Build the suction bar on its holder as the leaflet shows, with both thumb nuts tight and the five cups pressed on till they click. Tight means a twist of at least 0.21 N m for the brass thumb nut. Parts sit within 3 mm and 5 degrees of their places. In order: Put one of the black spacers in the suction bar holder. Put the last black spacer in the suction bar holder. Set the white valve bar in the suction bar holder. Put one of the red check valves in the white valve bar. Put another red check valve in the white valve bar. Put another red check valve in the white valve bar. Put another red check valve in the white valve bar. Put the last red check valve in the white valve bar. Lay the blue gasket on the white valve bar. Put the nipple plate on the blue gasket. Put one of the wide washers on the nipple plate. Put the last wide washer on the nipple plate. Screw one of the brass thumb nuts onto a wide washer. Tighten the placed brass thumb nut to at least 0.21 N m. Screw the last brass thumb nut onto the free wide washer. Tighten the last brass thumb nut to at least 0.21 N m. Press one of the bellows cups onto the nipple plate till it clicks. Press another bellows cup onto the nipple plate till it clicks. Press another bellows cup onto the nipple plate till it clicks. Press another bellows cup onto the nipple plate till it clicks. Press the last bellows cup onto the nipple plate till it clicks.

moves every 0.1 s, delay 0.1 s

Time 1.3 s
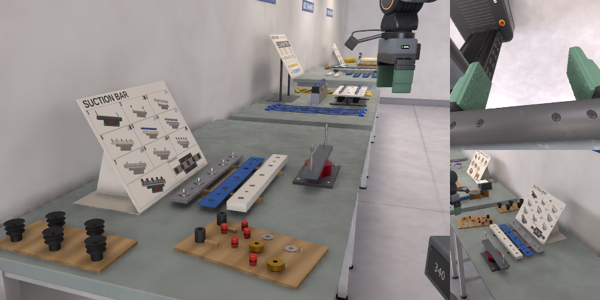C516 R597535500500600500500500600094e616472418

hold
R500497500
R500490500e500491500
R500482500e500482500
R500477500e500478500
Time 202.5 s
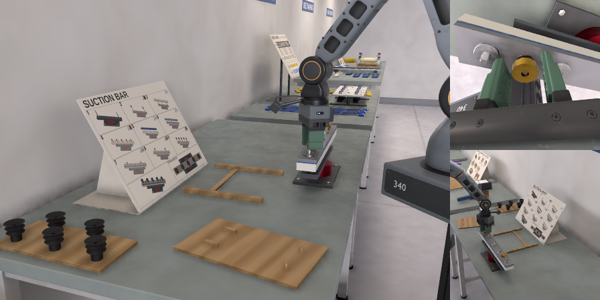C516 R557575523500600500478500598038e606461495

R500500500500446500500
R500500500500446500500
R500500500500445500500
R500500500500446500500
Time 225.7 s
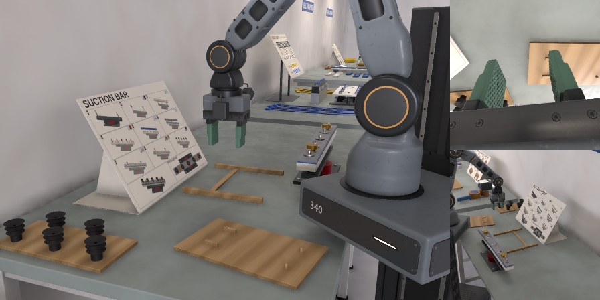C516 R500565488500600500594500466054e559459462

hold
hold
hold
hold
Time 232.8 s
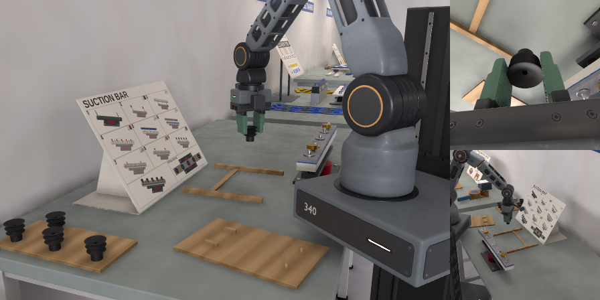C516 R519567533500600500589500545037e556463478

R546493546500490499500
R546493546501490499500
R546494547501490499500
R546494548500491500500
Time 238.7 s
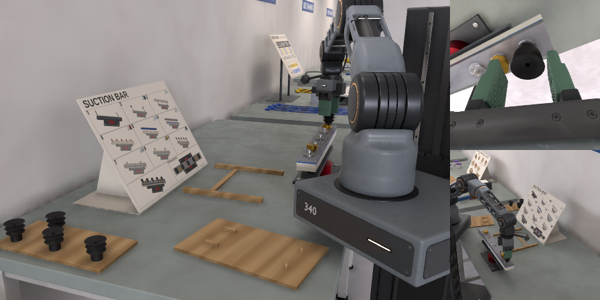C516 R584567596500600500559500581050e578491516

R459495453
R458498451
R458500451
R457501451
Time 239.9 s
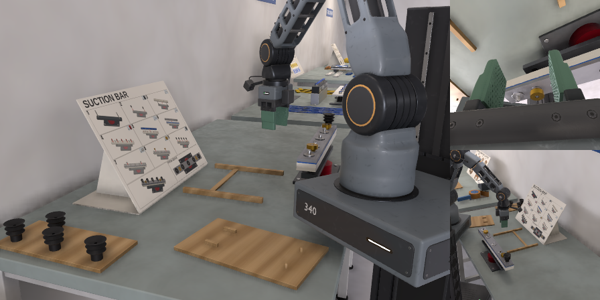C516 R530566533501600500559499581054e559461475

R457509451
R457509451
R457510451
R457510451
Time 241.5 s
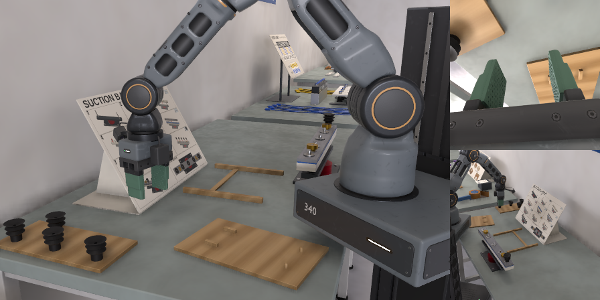C516 R457582450501600500559499581054e519478448

R460513455
R466516461
R478519475
R490519489
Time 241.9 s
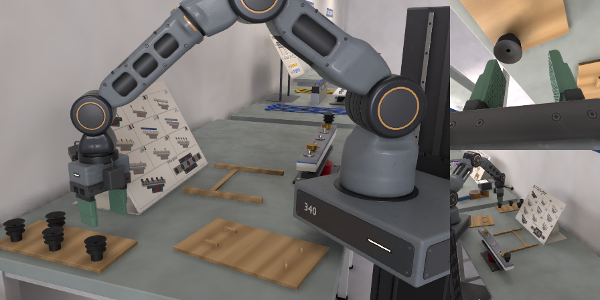C516 R443587433501600501560498580054e511488442

R496512498
R498505499
hold
R500500500
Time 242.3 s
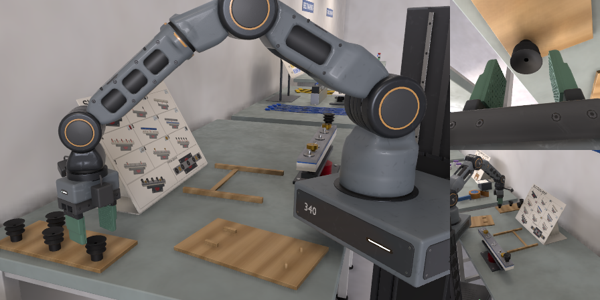C516 R440593430501600501560499580054e508493440

hold
hold
R501507500
R502513500
R502515500
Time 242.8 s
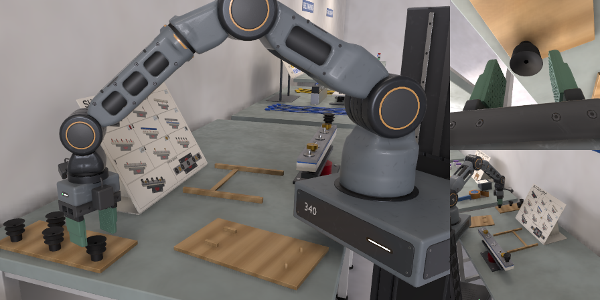C516 R440595430501600501560499580054e508494440

R501512500
R500507500
hold
hold
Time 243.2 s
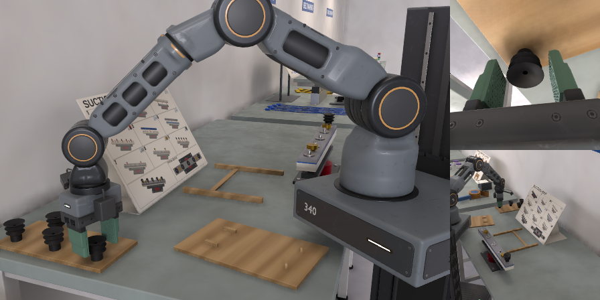C516 R440599430501600501560499580054e506496440

R500500501500500500460
R500500501500500500460
R500500500500500500460
R500500500500500500460
R500500500500500500460
hold
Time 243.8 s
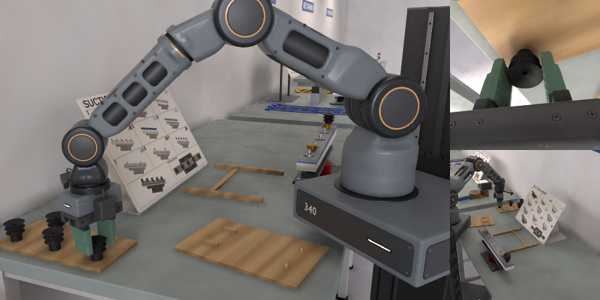C516 R440599430501600501560499580037e506496440

hold
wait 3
R500488500
R501476501
R507467507
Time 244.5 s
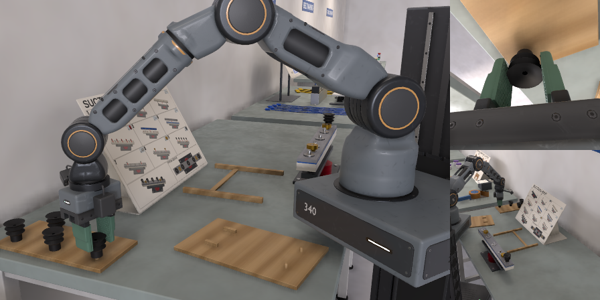C516 R440595430501600501560499580037e507495440

R515467516
R528474531
R539483542
R544488547
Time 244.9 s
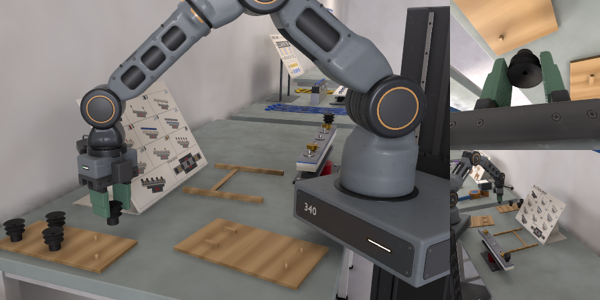C516 R449583440500600500560500580037e515483444

R544488547
R544488546
R544488547
R544488548
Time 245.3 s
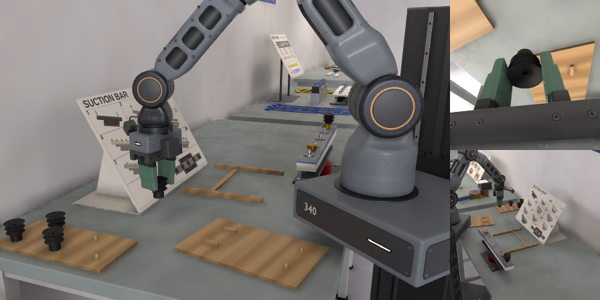C516 R471577463500600500560500580037e532468455

R544488547500499500500
R544488547
R544487548
R543487547
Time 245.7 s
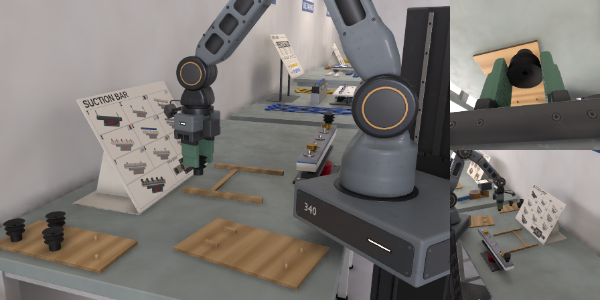C516 R488572481500600499559501581037e543463460

R544487547
R545486548
R544486548
R544487548
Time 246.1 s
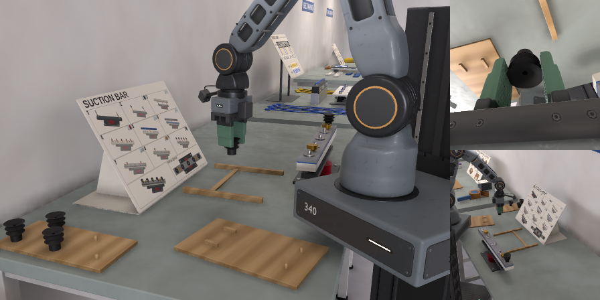C516 R506566501499600499559501581037e555459463

R544487548
R544488548
R544489549
R545491549
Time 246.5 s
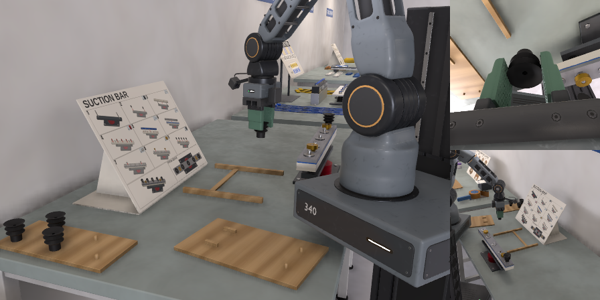C516 R528561523499600499559501581037e564458467

R545493549
R545495550
R545496550
R545498550
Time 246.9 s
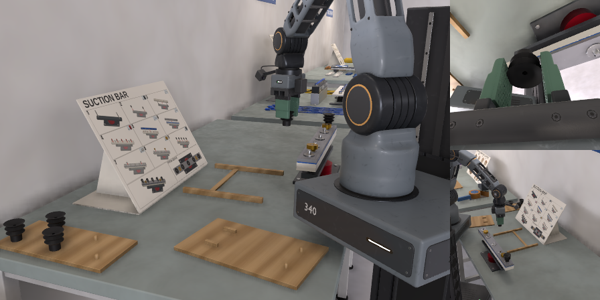C516 R545558542499600499559501581037e566460474

R545499549501499499500
R546501549
R546502549
R543505546
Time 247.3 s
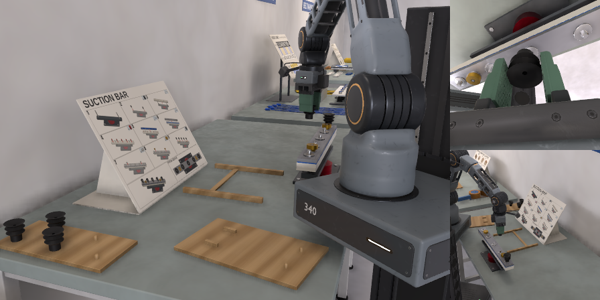C516 R564558562500600499559501581037e570465487

R536509540
R523514526
R511517513
R503512504
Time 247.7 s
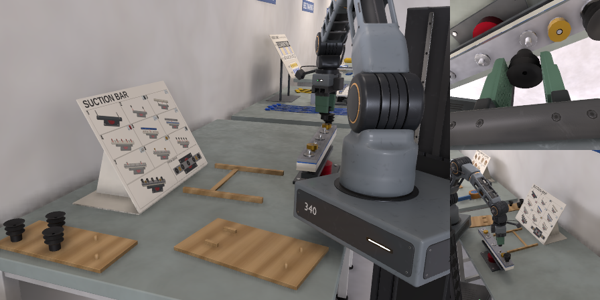C516 R577563576500600499559501581037e575473500

R500505501
hold
hold
hold
R500502500
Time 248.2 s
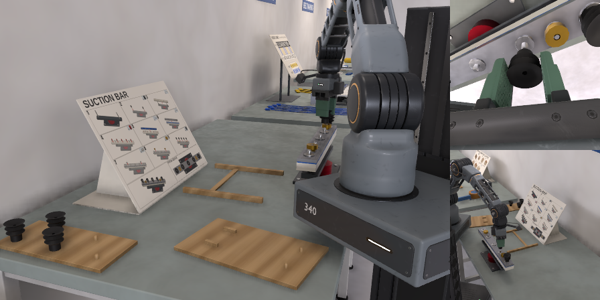C516 R577565576500600500558500581037e575475501

R500505500
R500506500
R500506500
R500506500
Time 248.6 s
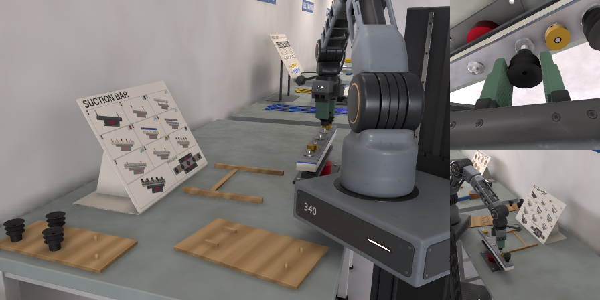C516 R577567576500600500558500581037e575475502

R500506500
R500505500
R500505500
R500506500
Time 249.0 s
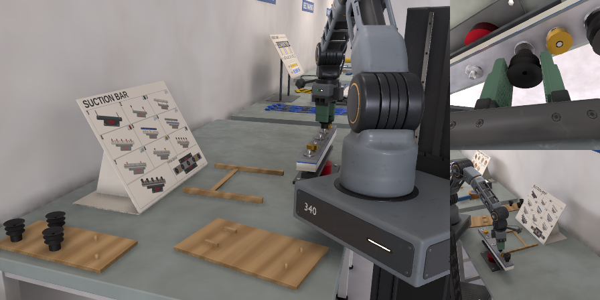C516 R577569576500600500558500581037e575476503

R500506500
R500506500
R500505500
R500506501
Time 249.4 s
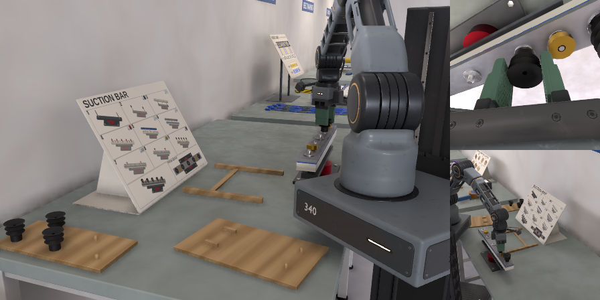C516 R577572576500600500558500581037e575477504

R500506501
R500500501
hold
hold
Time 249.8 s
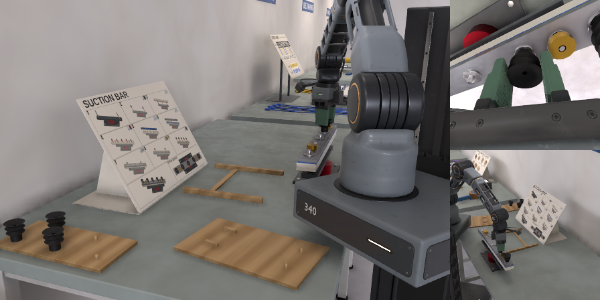C516 R577572576500600500558500581037e575477504

hold
hold
hold
hold
R500499501
hold
hold
R500499501500500500514
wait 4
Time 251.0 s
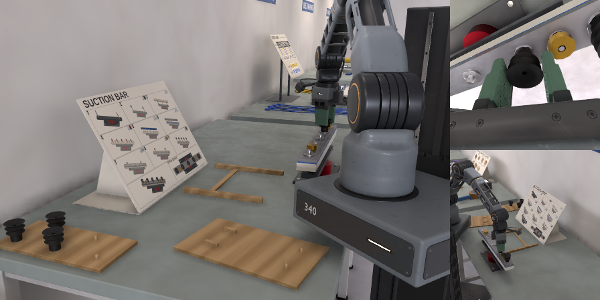C516 R577571576501600500558500581048e575477504

hold
hold
hold
R496489497
R489479493500500500503
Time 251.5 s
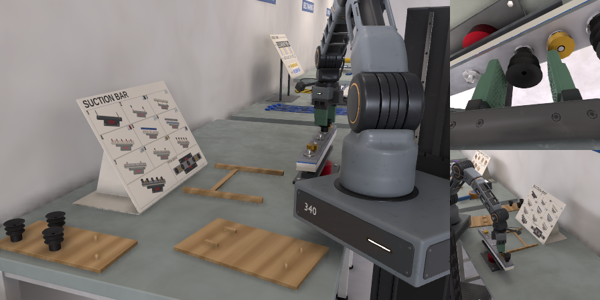C516 R577570576500600500558500581051e575476503

R474475484500499500500
R461479474
R453484466500498500500
R450490461499497500500
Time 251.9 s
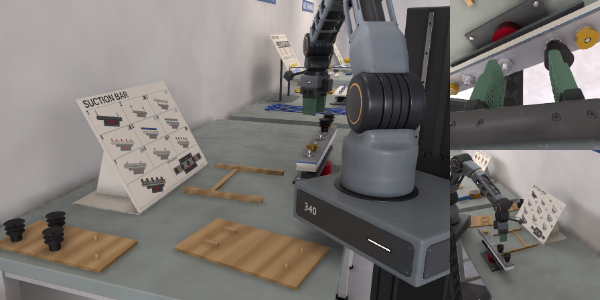C516 R565561568501600500558500582054e571470496

R450496459499496500500
R452501459500496501500
R452504458500497501500
R452506457499497500500
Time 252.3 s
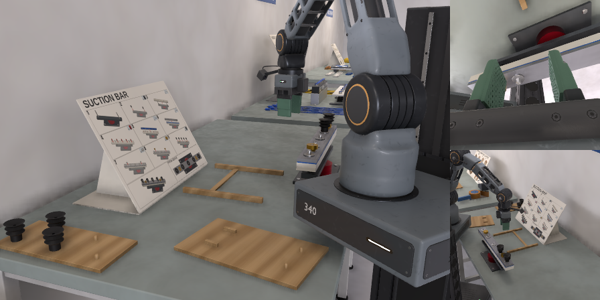C516 R543560551500600500553499585054e565464484

R452508458499497501500
R452510459500497501500
R451511458501497502500
R451511459501497503500
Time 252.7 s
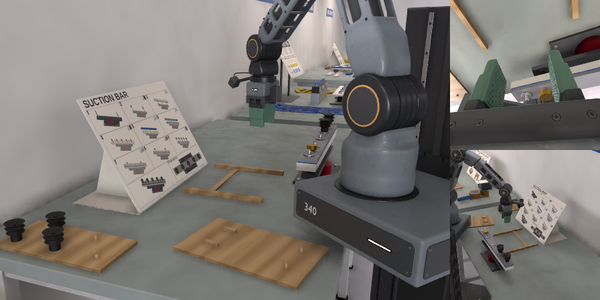C516 R523563533500600501549499587054e559462476

R450512460500497503500
R450512460500498503500
R450512461501499503500
R450512462
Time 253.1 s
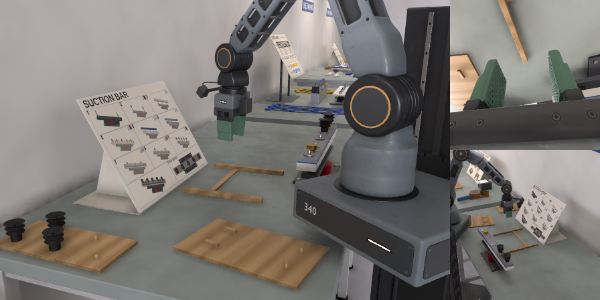C516 R501568515497600502546500589054e552462472

R449513462500500502500
R448513463
R447512463
R447511464500500501500
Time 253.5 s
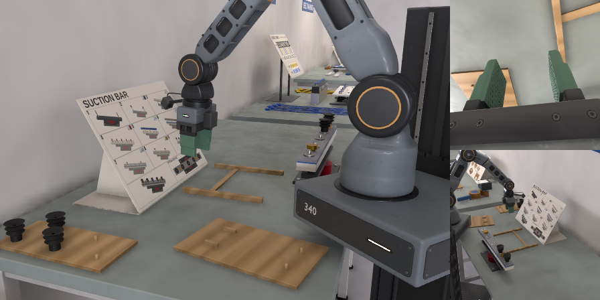C516 R477574497495600503546499589054e537468468

R448511465
R447512465
R446512466
R445511466
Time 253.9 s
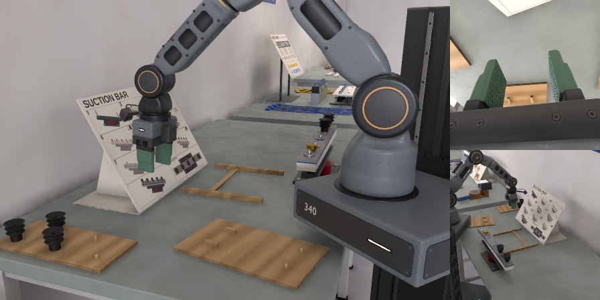C516 R457578484495600504546499589054e526474465

R445510466
R444511467
R443511469
R445512470
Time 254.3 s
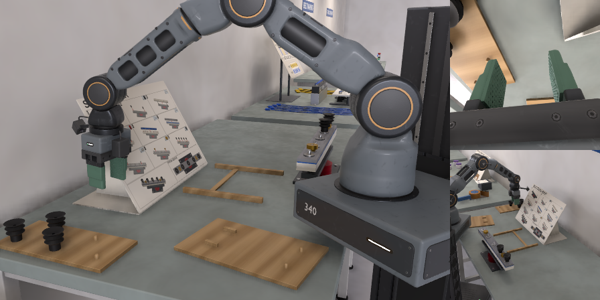C516 R434583470495600504546499589054e511488459

R452512474
R459512480
R470513486
R484518492
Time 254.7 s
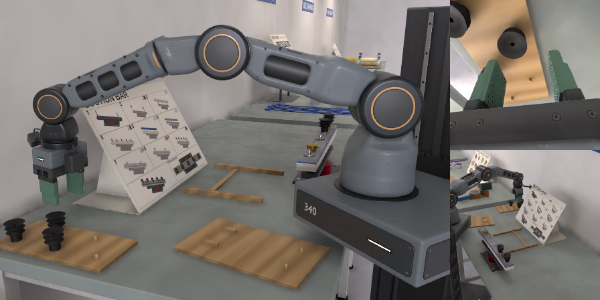C516 R414587460495600504546499589054e499511454

R494516498
R498509500
hold
hold
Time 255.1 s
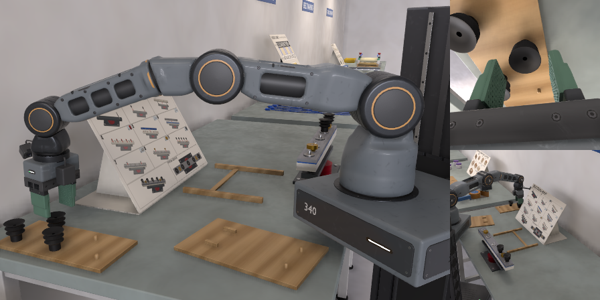C516 R412592458495600503546499589054e497522453

hold
R500507501
R500514501
R500516500
R499512500
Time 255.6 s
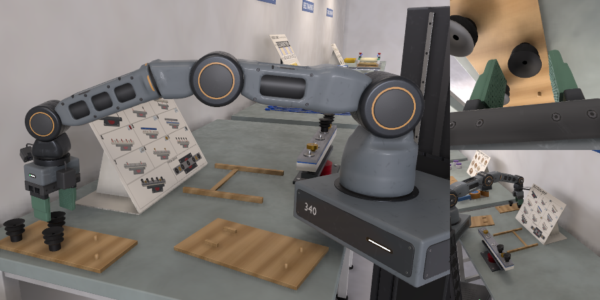C516 R412595458494600503546500589054e496524453

R500507500
hold
hold
R500500500500500500460
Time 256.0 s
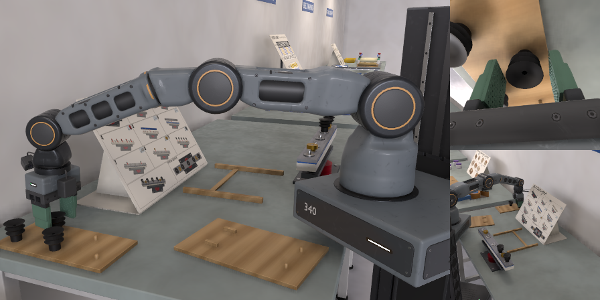C516 R412599458494600503546500589054e496526453

R500500500500500500460
R500500500500500500460
hold
hold
R500500500500500500460
